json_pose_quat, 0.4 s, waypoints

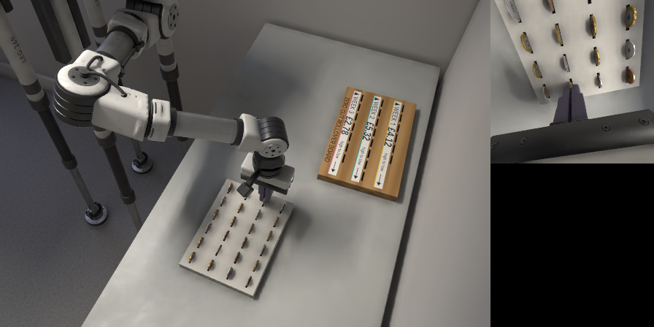R 643 -156 41, -1 -1 -100, -99 -12 1, 2. Base. Camera 897 -682 978, -30 51 -81, 86 51 0
{"arm": {"position": [0.643, -0.156, 0.041], "rotation": [0.004, 0.750, -0.662, -0.001], "gripper": 0.002}, "base": [0.000, 0.000, 0.000]}

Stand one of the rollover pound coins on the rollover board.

{"arm": {"position": [0.663, -0.108, 0.087], "gripper": 0.000}}
